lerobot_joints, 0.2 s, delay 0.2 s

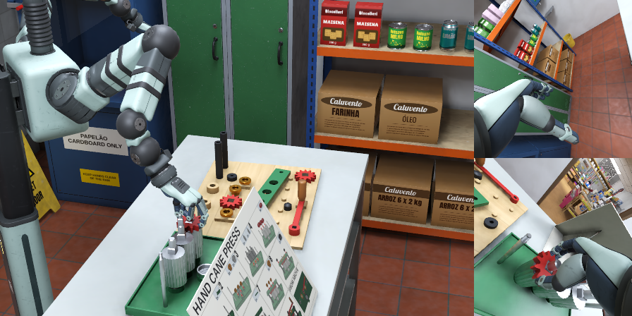R joints 134 30 -90 125 -61 19 -16, 200 -592 132, 3 1 -100, 57 -82 1, 40, tips 13 11 105, 19 63 105, 5 65 105, -8 36 47. L joints 151 54 44 119 60 0 -31, 489 275 246, 0 0 -100, -100 0 0, 81, tips 13 10 103, 18 -89 104, 3 -89 105, -11 -90 102. Torso joints 787. Base. Camera -357 -1832 1013, 43 77 -47, 87 -50 -3
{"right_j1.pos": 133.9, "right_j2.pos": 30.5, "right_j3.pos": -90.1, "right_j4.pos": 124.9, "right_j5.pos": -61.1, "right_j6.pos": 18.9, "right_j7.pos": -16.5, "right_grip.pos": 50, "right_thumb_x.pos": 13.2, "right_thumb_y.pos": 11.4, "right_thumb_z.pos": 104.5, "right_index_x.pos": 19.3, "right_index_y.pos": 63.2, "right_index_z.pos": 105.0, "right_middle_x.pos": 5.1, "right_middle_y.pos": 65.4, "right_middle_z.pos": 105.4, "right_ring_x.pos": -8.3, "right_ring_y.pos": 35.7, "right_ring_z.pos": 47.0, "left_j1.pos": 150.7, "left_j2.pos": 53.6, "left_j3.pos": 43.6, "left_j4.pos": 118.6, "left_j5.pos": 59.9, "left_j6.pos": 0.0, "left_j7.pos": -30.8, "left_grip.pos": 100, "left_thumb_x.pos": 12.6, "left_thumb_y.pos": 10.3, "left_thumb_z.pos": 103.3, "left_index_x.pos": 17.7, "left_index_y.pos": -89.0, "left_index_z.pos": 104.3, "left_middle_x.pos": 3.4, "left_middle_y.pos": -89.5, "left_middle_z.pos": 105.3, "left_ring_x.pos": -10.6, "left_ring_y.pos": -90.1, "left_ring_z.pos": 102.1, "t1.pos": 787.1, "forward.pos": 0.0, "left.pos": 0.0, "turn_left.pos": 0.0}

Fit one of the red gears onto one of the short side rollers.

{"right_j1.pos": 133.9, "right_j2.pos": 30.5, "right_j3.pos": -90.1, "right_j4.pos": 124.8, "right_j5.pos": -61.0, "right_j6.pos": 18.8, "right_j7.pos": -16.5, "right_grip.pos": 67, "right_thumb_x.pos": 13.4, "right_thumb_y.pos": 2.7, "right_thumb_z.pos": 104.5, "right_index_x.pos": 19.4, "right_index_y.pos": 73.0, "right_index_z.pos": 104.9, "right_middle_x.pos": 5.0, "right_middle_y.pos": 74.3, "right_middle_z.pos": 105.4, "right_ring_x.pos": -8.3, "right_ring_y.pos": 34.7, "right_ring_z.pos": 49.0, "left_j1.pos": 150.8, "left_j2.pos": 53.6, "left_j3.pos": 43.6, "left_j4.pos": 118.6, "left_j5.pos": 60.0, "left_j6.pos": 0.0, "left_j7.pos": -30.7, "left_grip.pos": 100, "left_thumb_x.pos": 12.6, "left_thumb_y.pos": 10.3, "left_thumb_z.pos": 103.3, "left_index_x.pos": 17.7, "left_index_y.pos": -89.0, "left_index_z.pos": 104.3, "left_middle_x.pos": 3.4, "left_middle_y.pos": -89.5, "left_middle_z.pos": 105.3, "left_ring_x.pos": -10.6, "left_ring_y.pos": -90.1, "left_ring_z.pos": 102.1, "t1.pos": 787.1, "forward.pos": 0.0, "left.pos": -0.1, "turn_left.pos": 0.0}
